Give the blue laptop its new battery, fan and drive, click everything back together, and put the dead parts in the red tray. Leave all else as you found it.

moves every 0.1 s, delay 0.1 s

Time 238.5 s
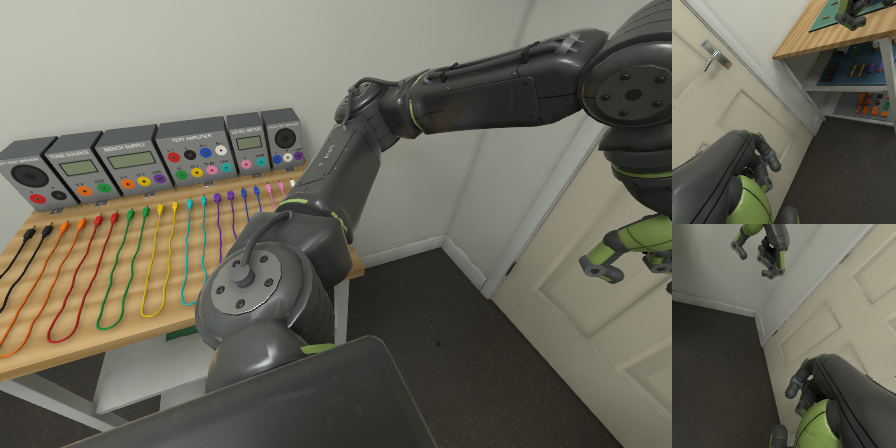C542 R602560221500600500535500594018t517524606i517570608m507544574r490540566l479539559e581535127 L582560293500600500404500526025t516481606i516425608m506456575r490460566l479461560e517541357 E570542

hold
hold
E485505
E456514
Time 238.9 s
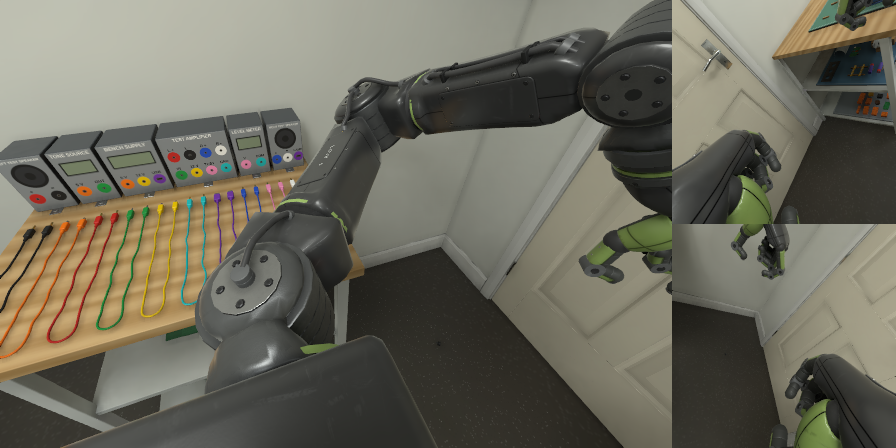C542 R602560221500600500534500594018t517524606i517570608m507544574r490540566l479539559e581535127 L582560293500600500403500526025t516481606i516425608m506456575r490460566l479461560e517541357 E570542

E422525
E393533
E378538
E380537
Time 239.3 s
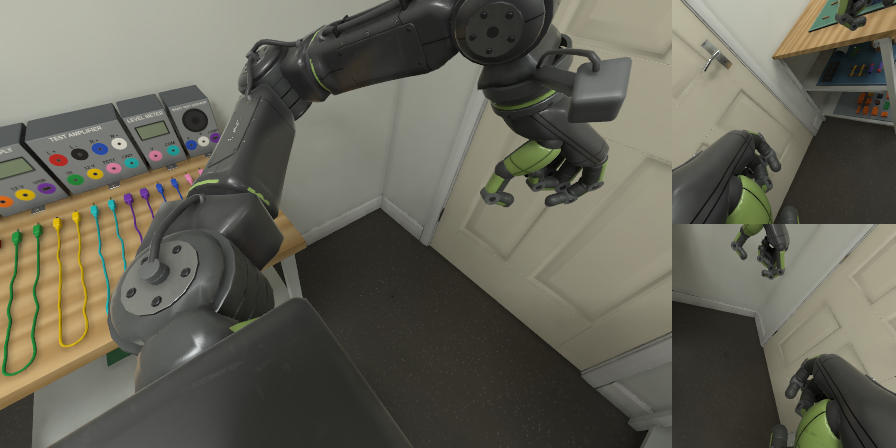C548 R600558256500600500501500600018t517524606i517570608m507544574r490540566l479539559e611533160 L556558317500600500400500492025t516481606i516425608m506456575r490460566l479461560e474539356 E550548

E399531
E433521
hold
hold
